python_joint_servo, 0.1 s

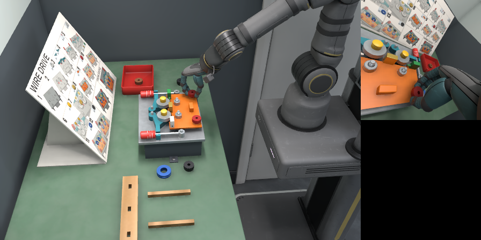R joints 0 -11 3 136 -44 36 77, 400 -43 927, -1 1 -100, 75 -66 -2, 18, tips 13 23 104, 20 53 105, 6 54 105. Torso joints 485. Base. Camera 507 832 1583, -6 -75 -66, -100 8 0
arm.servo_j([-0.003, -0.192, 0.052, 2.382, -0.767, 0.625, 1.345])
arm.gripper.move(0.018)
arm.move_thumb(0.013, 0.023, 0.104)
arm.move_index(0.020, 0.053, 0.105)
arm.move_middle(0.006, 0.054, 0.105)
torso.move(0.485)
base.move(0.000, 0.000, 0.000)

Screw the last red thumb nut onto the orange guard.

arm.servo_j([0.013, 0.053, 0.200, 2.137, -0.741, 1.129, 2.027])
arm.gripper.move(0.003)
arm.move_thumb(0.015, 0.043, 0.098)
arm.move_index(0.018, 0.043, 0.102)
arm.move_middle(0.005, 0.043, 0.101)
